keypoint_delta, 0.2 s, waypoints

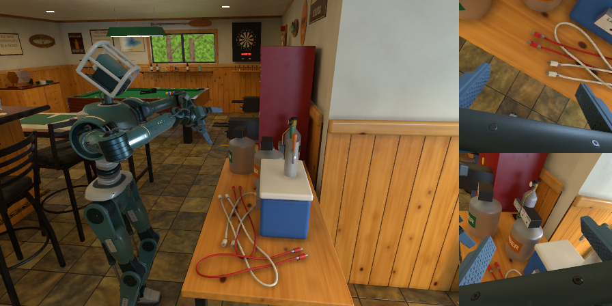R -88 299 1248, 63 18 75, 70 -56 -45, 110. L -120 476 1468, 47 88 9, 19 0 -98, 110. Base. Camera 1605, 0 36 93, 100 1 0

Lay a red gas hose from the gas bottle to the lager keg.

R482545491503537477505639414 L500500500499500499501500499
